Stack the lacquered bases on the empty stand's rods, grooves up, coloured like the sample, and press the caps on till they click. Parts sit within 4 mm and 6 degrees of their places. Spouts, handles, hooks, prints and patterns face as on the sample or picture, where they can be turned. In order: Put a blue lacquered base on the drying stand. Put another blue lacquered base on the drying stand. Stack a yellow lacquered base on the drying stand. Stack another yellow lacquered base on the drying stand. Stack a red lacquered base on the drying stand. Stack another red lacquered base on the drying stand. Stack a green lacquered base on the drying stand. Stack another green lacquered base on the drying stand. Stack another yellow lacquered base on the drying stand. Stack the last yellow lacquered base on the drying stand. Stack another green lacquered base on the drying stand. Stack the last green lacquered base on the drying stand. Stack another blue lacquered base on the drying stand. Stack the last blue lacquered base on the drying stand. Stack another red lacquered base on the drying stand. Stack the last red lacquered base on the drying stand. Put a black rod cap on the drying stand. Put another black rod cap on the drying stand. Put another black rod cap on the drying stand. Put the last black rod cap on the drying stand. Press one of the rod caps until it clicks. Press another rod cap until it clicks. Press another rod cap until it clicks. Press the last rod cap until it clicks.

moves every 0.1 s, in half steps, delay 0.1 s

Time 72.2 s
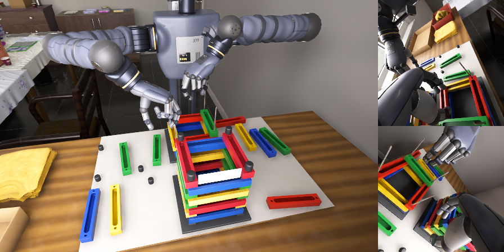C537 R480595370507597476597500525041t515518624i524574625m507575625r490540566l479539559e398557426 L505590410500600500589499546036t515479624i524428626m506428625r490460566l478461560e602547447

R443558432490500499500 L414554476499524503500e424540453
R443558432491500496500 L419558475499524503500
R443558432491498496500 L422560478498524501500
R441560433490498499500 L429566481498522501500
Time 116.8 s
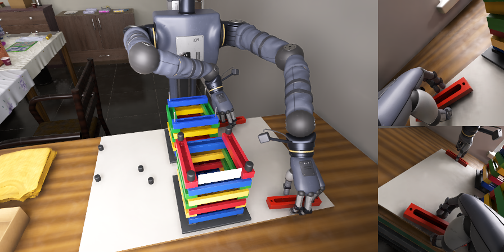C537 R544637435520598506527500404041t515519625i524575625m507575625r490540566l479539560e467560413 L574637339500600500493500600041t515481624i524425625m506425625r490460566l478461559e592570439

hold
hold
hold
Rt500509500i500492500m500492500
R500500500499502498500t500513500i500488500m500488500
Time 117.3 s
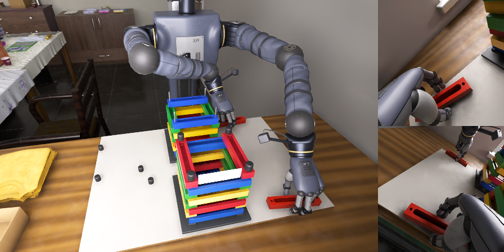C537 R544637435520598506526500404038t515520625i524573625m507573625r490540566l479539560e467560413 L574637339500600500493500600041t515481624i524425625m506425625r490460566l478461559e592570439

Rt500513500i500488500m500488500
Rt500503499i499499499m500499499
Rt501511497i499497499m499497498r500500499l500500498
R500496500t502520493i498493497m499493496r500500497
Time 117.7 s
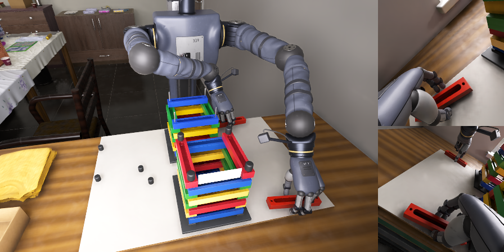C537 R544637435521598505526499403025t515526625i524567625m507567625r490540566l479539560e467560413 L574637339500600500493500600041t515481624i524425625m506425625r490460566l478461559e592570439

R500472500t502524492i499489497m499489496l501500497
R499446498501496502500t502522493i499488497r500500497
R496422498501488502500i499487496m500487495r500500497l501501497
R492408495500478500500t502522492e452434502
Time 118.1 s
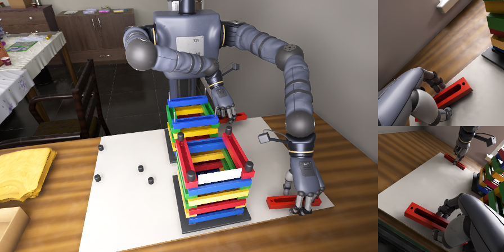C537 R544629435520598506528500404022t515529624i524567625m506567625r490540563l479539557e466557413 L574637339500600500493500600041t515481624i524425625m506425625r490460566l478461559e592570439

R489408493500470500500r500500497l500500498e436432503
R487412491500466500500m499488496r500500497l500500498e430444506
R486416492500464500500e427456508
R486418490500464500500r500501497l500501498e425462509
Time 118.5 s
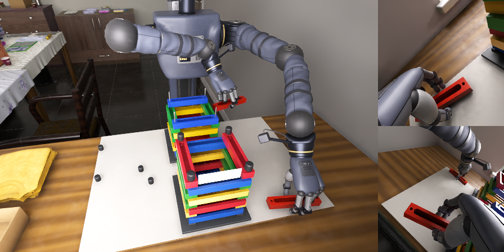C537 R541608433518598510551500414022t515529624i524566625m507566625r490540559l479540554e449541414 L574637339500600500493500600041t515481624i524425625m506425625r490460566l478461559e592570439

R484424489500464500500e426470511
R479430485500464500500e426480511
R472438482500464500500r500501499l500501498e426492511
R466446479500462500500e428504510
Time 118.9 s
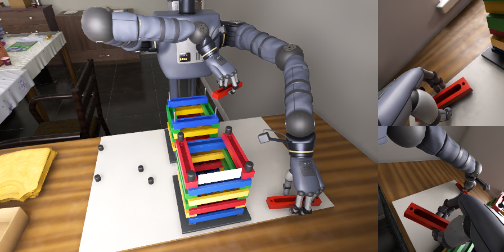C537 R536593431514598515572500431022t515529624i524566625m507566625r490541557l478541552e434537416 L574637339500600500493500600041t515481624i524425625m506425625r490460566l478461559e592570439

R460456473500462500500e431514510
R455464469500464500500r499502499e433522509
R448474466500464500500e437532509
R443482465500464500500e440536509
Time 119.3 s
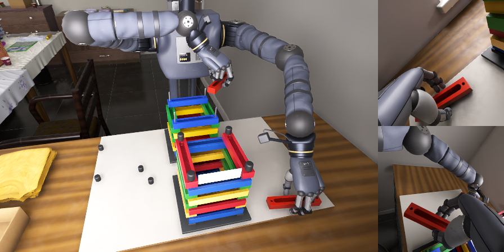C537 R527584425510598518588500453022t515529624i524566625m507566625r490543556l478542551e420541418 L574637339500600500493500600041t515481624i524425625m506425625r490460566l478461559e592570439

R435490460500464500500
R431496458500462500500
R429500457500462500500
R429502457500464500500
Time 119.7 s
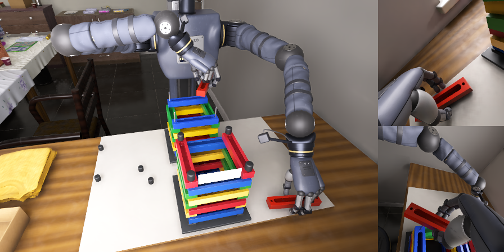C537 R514583417506598520597499475022t515529624i524566625m507566625r490543556l478542551e410548420 L574637339500600500493500600041t515481624i524425625m506425625r490460566l478461559e592570439

R430502456498464501500
R431502458499464503500
R431504458499464503500e485514507
R437506459500466500500
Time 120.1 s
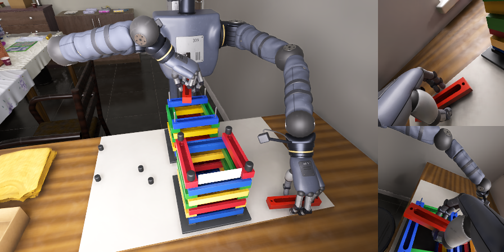C537 R496584407499598521600500504022t515529624i524566625m507566625r490543556l478542551e403557423 L574637339500600500493500600041t515481624i524425625m506425625r490460566l478461559e592570439

R449508468500474500500
R463510478500480500500
R481506488
hold
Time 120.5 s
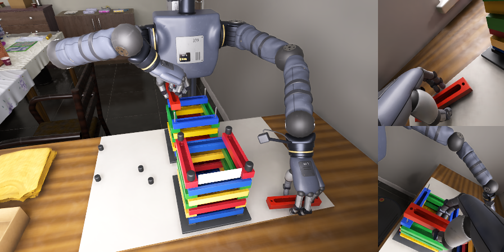C537 R488585402497598521598499519022t515529624i524566625m507566625r490543556l478542551e402560423 L574637339500600500493500600041t515481624i524425625m506425625r490460566l478461559e592570439

hold
R501500502
hold
R498500501
R498502504499502498500
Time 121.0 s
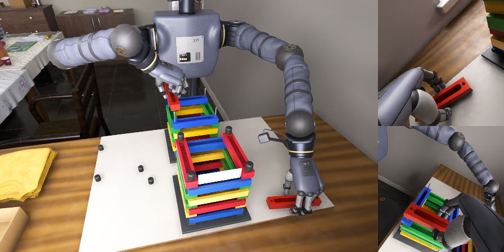C537 R488585401497598521598499519022t515529624i524566625m507566625r490543556l478542551e402560423 L574637339500600500493500600041t515481624i524425625m506425625r490460566l478461559e592570439

R498506504
R498510501
R498514501
R500520500
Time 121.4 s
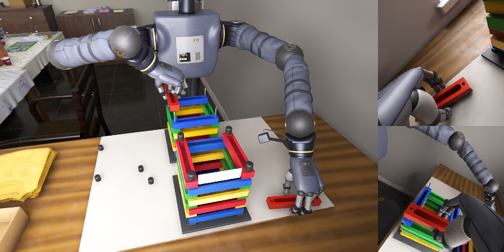C537 R488587402498598520598499518022t515529624i524566625m507566625r490543556l478542551e400561424 L574637339500600500493500600041t515481624i524425625m506425625r490460566l478461559e592570439

R500530500
R500536500
R500536500
R500532500
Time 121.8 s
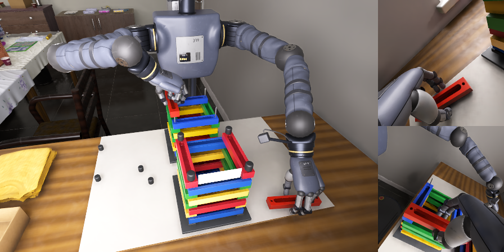C537 R487593402497598520598499518022t515529624i524566625m507566625r490543556l478542551e400563424 L574637339500600500493500600041t515481624i524425625m506425625r490460566l478461559e592570439

R501520502
R501506502
hold
hold
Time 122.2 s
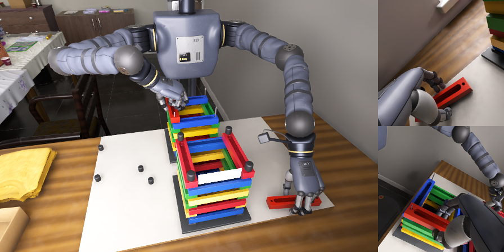C537 R488597402498598520598499518022t515529624i524566625m507566625r490543556l478542551e399565424 L574637339500600500493500600041t515481624i524425625m506425625r490460566l478461559e592570439

R500500500t502512497i499494499m499494498 L500500500499500498500t500492500i500508500m500508500
Rt499500500i500499500m500499500 Lt500488500i500511500m500512500
Rt500499500i500502500m500501500 Lt500488500i500511500m500512500
R500496500t500498500i500503500m500503500 Lt500492500i500508500
R500474500e502484499 Lt500492497i499502499m500502498r500500499
